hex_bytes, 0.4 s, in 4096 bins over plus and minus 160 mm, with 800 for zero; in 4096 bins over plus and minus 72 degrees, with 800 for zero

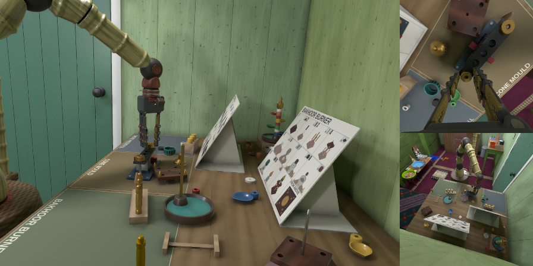R -178 284 1041, 0 100 0, -79 0 -61, 38. Base. Camera 374, 1 22 97, 100 -6 0

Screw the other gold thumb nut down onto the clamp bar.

7F38057FD7FD801399B56800800800
